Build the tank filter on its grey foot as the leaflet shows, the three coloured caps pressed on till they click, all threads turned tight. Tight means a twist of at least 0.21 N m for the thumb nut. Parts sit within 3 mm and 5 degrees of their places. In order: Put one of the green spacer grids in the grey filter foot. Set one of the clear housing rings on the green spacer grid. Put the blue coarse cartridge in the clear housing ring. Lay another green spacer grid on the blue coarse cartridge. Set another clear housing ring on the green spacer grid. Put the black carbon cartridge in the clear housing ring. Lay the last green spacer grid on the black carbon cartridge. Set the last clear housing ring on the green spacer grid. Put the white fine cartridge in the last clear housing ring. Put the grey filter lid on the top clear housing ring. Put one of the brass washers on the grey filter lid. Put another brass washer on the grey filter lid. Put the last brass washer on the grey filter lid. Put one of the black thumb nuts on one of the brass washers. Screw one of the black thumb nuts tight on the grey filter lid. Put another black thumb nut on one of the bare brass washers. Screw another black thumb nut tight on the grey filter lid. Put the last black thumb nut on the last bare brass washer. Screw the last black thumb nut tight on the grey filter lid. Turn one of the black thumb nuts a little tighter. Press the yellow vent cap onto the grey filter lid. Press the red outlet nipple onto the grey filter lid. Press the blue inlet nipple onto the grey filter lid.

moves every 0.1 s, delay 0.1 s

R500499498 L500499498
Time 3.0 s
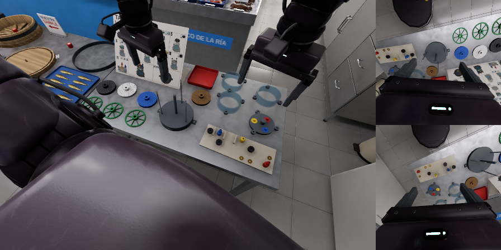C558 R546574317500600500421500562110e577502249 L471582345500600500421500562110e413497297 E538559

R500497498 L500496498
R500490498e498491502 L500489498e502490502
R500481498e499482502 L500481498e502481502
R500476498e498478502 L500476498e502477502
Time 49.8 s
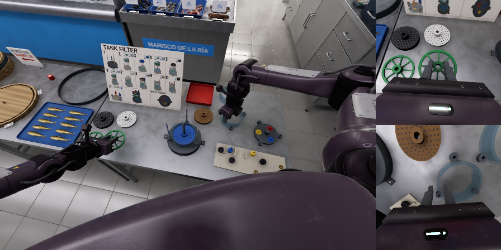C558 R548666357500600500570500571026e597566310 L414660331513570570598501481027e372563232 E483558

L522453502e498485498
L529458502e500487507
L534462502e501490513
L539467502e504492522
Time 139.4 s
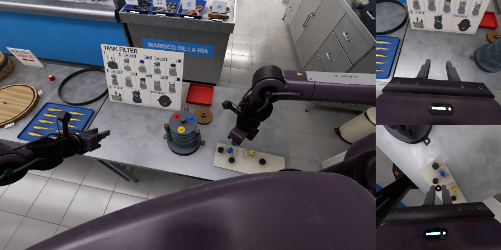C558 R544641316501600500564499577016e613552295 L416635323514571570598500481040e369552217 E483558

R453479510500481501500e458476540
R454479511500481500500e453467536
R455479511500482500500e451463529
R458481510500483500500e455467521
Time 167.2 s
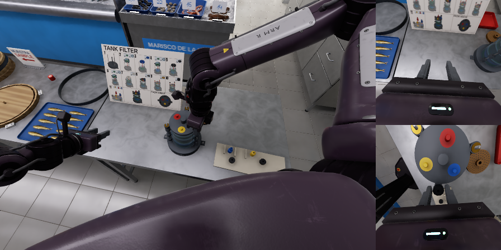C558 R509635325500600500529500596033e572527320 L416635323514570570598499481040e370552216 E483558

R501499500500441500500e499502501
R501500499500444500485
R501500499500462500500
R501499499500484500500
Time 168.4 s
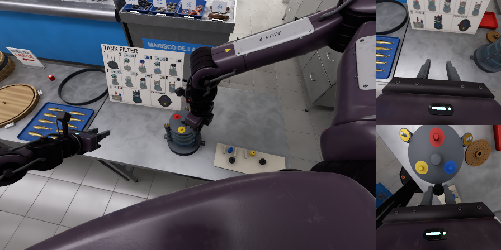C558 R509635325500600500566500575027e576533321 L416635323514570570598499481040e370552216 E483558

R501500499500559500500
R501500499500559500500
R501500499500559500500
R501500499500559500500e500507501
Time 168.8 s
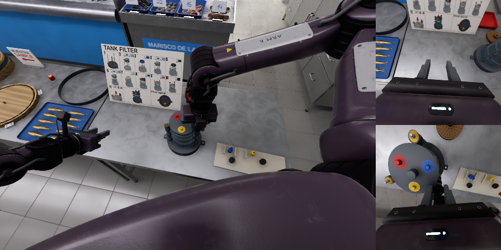C558 R509635325500600500600500495027e577537321 L416635323514570570598499481040e370552216 E483558

R501500499500558500500e497501501
R500500499500559500500e496498501
R500500499500559500500
R500500499500559500500e498502501
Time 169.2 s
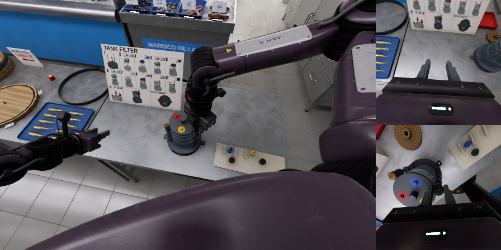C558 R509635325500600500558500419027e578538321 L416635323514570570598499481040e370552216 E483558

R500500499500559500500e497497501
R500500499500559500500
R500500499500559500500e499504501
R500500499500559500500e497497501
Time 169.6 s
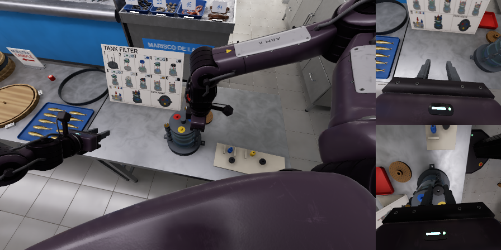C558 R509635325500600500473500404027e578539321 L416635323514570570598499481040e370552216 E483558

R500500499500559500500e498499501
R500500500500556500510
R500500500500539500506
R500500500500520500500e500502501
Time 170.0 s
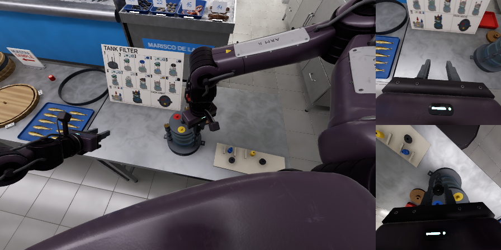C558 R509635325500600500410500456027e577540322 L416635323514571570598499481040e370552217 E483558

R500500500500508500500
hold
R502499498
hold
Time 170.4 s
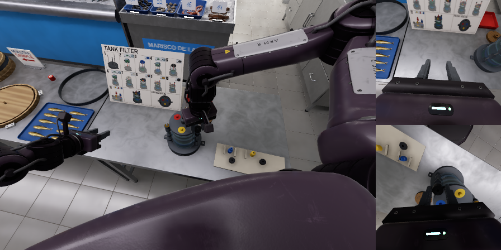C558 R509636325501600500406500467033e578541322 L416636323514570570598499481040e370552216 E483558

hold
hold
hold
R501500500500476501500
R501500499500453501500e497491499
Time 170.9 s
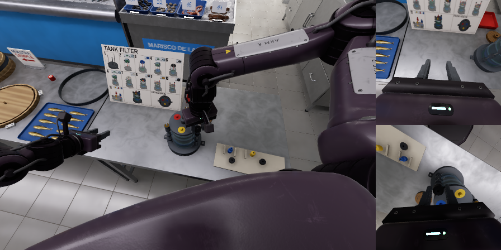C558 R509636325500600500406500466033e578541322 L416635323514570570598499481040e370552216 E483558

R501499499500445500500
R501498499500444500500
R501499499500444500500
R501500499500444500500e494491500
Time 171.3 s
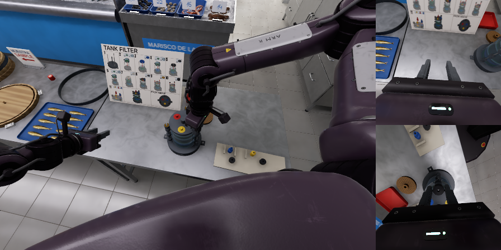C558 R509635325500600500457500410033e577537321 L416635323514570570598499481040e370552216 E483558

R501500499500445500500
R501499499500445500500
R501499499500444500500e495491500
R501500499500444501500
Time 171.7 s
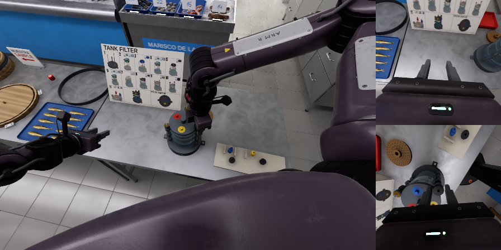C558 R509635325500600500529499404033e575533321 L416635323514570570598499481040e370552216 E483558

R501500499500444501500e494487498
R501500499500444500500
R501498500501445500500
R501499499500444500500
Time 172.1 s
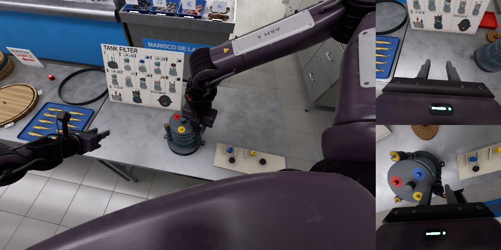C558 R509635325500600500595500469033e573528320 L416635323514570570598499481040e370552216 E483558

R501500499500444500500e499500501
R501500500500445501500
R502499499500444501500e501502500
R502499499500444500500
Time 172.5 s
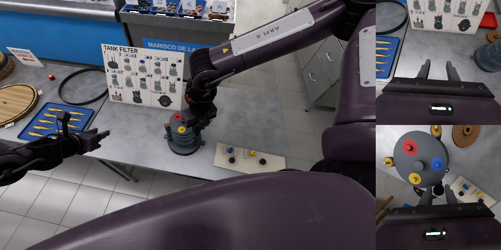C558 R509635325500600500586500550033e572527320 L416635323514570570598499481040e370552216 E483558

R501500499500444500500e497498500
R501499499500444500500e500503501
R501499499500444500500
R501500499500448500485e498499501
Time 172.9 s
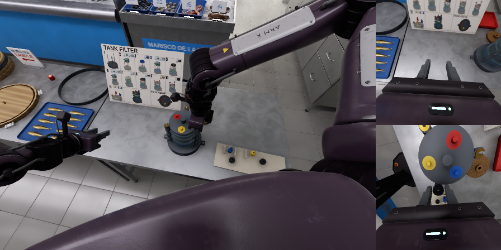C558 R509635325500600500518500598033e573526320 L416635323514570570598499481040e370552216 E483558

R501500499500463500500
R501500499500484500500
R501499500500516500500
R501499499500543500500
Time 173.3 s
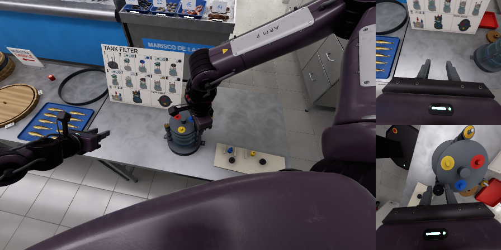C558 R509635325500600500465500594028e572526320 L416635323514570570598499481040e370552216 E483558

R501499499500554500500
R501499499500556501500
R501499499500555500500e504508501
R501499499500556500500
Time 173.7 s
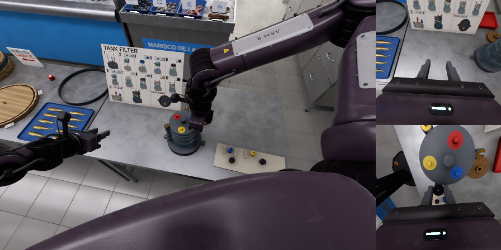C558 R509635325500600500537500593027e575531320 L416635323514571570598499481040e370552216 E483558

R501499499500556500500
R501499499500556500500
R501499499500556500500e501509502
R501499499500556500500
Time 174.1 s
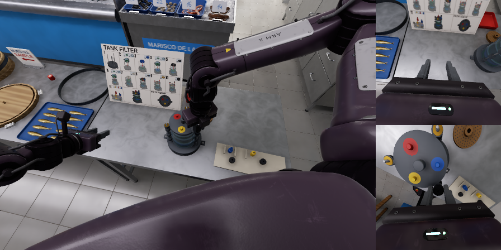C558 R509635325500600500594500534027e576535321 L416634323514570570598499481040e370552216 E483558

R501499499500556500500
R501499499500556500500e500506500
R500499499500556500500
R500499499500555500500e497499501
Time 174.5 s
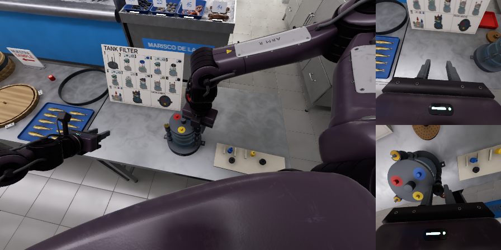C558 R509635325500600500587500451027e578538321 L416635323514570570598499481040e370552216 E483558

R500499499500555500500e496497501
R500499499500556500500
R500499499500556500500e498503501
R500499499500556500500e495497501
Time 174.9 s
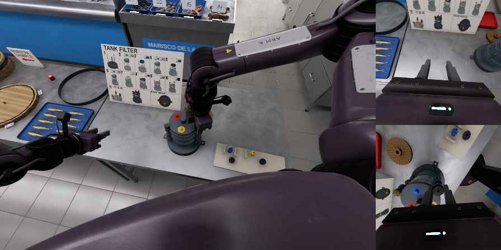C558 R509635325500600500521500402027e578539321 L416635323514571570598499481040e370552216 E483558

R500499499500556500500
R500499499500556500500e499506501
R500499499500556500500e500504501
R500499500500553500510e497497501
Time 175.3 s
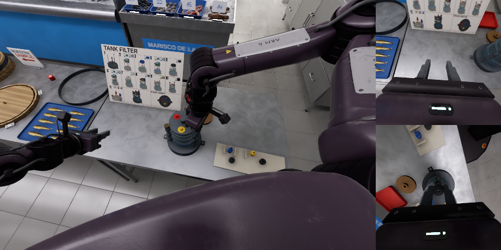C558 R509636325500600500440500420027e578540321 L416635323514571570598499481040e370552216 E483558

R500499500500537500506
R500499500500520500500e500497500
R501499499500508500500
hold
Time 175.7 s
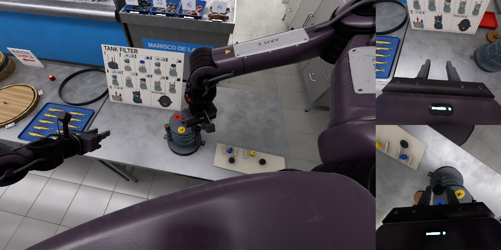C558 R509636326500600500406500465037e577539322 L416635323514571570598499481040e370552216 E483558

hold
hold
hold
hold
R501495499
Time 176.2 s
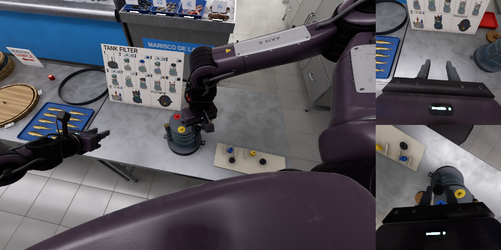C558 R509635325500600500406500466033e577539321 L416635323514570570598499481040e370552216 E483558

R502489499500499500504
R505484498500494500500
R509484496500486500500
R514493493500476501500
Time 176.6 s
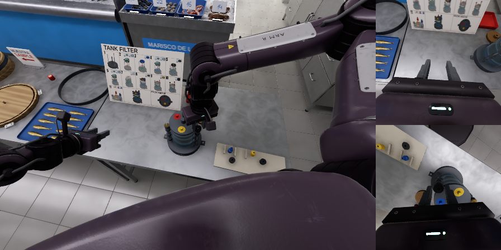C558 R510631325501600500407501462033e579537320 L416635323514570570598499481040e370552216 E483558

R519502492500467501500e515496492
R521507491500464500500e514498493
R521507491500464499500
R521508490500463500500
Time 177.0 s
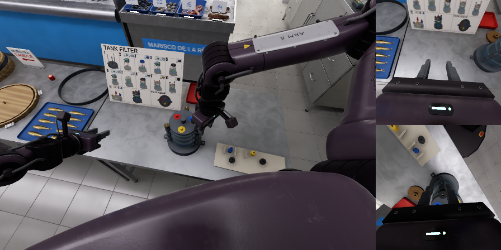C558 R517631322500600500433500426037e586535317 L416635323514570570598499481040e370552216 E483558

R521508491500463500500
R521507491500464500500
R521507490500463500500e516501489
R520508490500463500500e513500490
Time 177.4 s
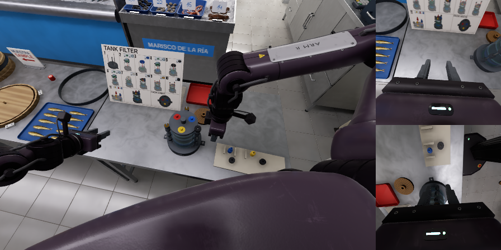C558 R526635318500600500483500402037e594538313 L416635323514571570598499481040e370552216 E483558

R519508491500464500500
R519508492500464500500
R518509491500463500500
R517511492501463500500e513513489
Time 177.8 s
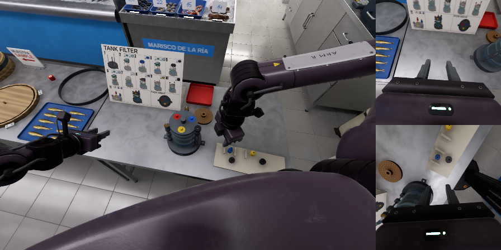C558 R534638315500600500538500407037e601539307 L416635323514570570598499481040e370552216 E483558

R516512492501463500500
R515512493500463500500e512515489
R513513494500464500500
R513515494500465500500e509513491
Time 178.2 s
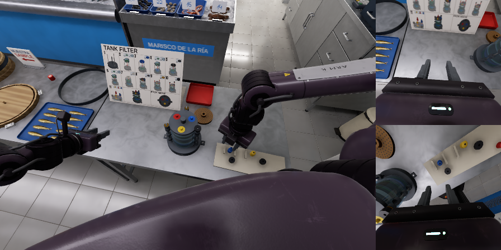C558 R541643312500600500582500442037e608544302 L416635323514570570598499481040e369552216 E483558

R513519493500468500500e509514491
R515531493500481500500e508518490
R516541493501493500500e505519492
R512542494e499518498
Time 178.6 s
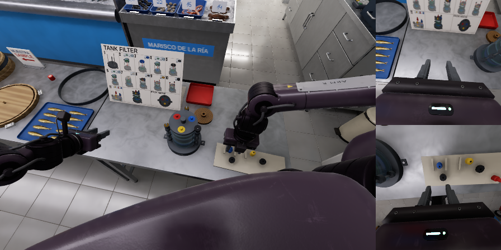C558 R547653309500600499598500481037e612551297 L416634323514570570598499481040e369552216 E483558

R507538496e496514504
R502527498e494511506
R500516499
R500506499
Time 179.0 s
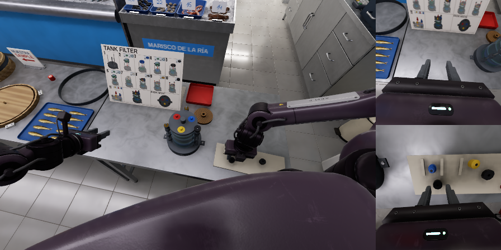C558 R550670308500600500599500483037e611557298 L416635323514571570598500481040e369552217 E483558

R500501499
hold
hold
hold
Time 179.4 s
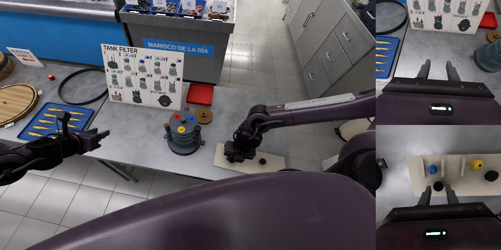C558 R550672308500600500599500483037e610558299 L416635323514570570598499481040e369552216 E483558

hold
hold
R499499499
hold
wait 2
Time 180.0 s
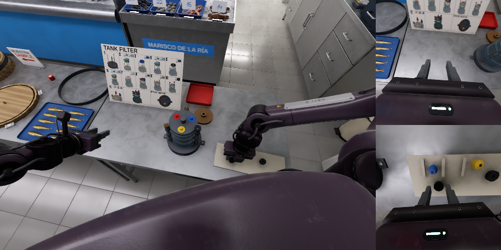C558 R550671308500600500599500483037e610558299 L416635323514570570598499481040e369552216 E483558

R500505499
R501510499
R501511499
R501509499
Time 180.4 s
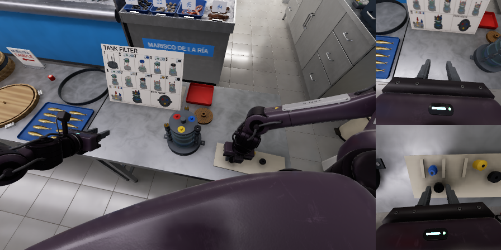C558 R550674308500600500599500483037e609559299 L416635323514570570598499481040e369552216 E483558

R500505499
hold
R500500499
R500500499500500500481
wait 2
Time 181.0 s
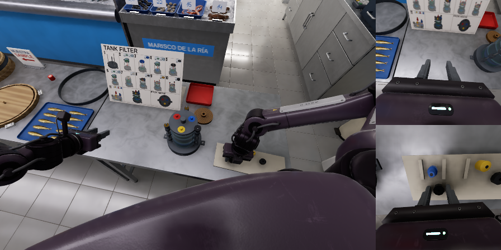C558 R550676308500600500599500483037e608560300 L416635323514570570598499481040e369552216 E483558

hold
hold
hold
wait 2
R501494499
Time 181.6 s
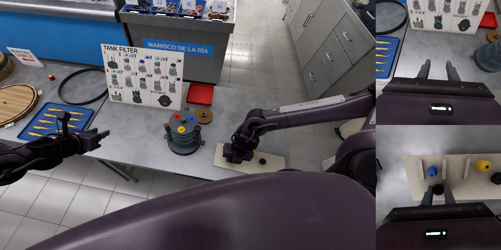C558 R550676308500600500599500483027e608560300 L416635323514570570598499481040e369552216 E483558

R501486499
R500475499
R499465500
R497456502
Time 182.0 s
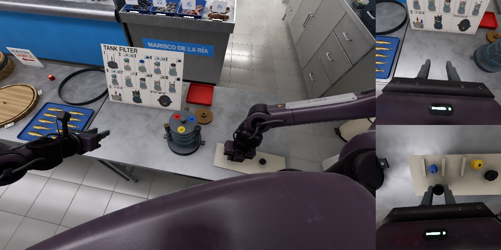C558 R549668308500600500599500483027e611558298 L416635323514570570598499481040e369552216 E483558

R493451505
R488452510
R484455514499498499500e490485514 Le499500502
R483464514499486499500e486487517
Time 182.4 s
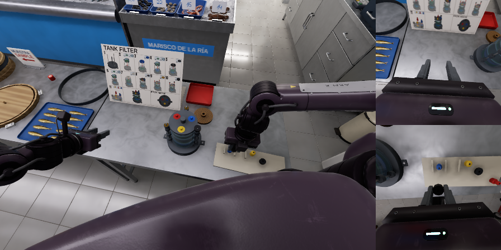C558 R545648312500600500599500483027e613553296 L416635323514570570598499481040e369552217 E483558

R484474513500472500500e486489516
R484480513500466500500e485488517
R483482514500464500500e481484519
R482484515500463500500e481483518
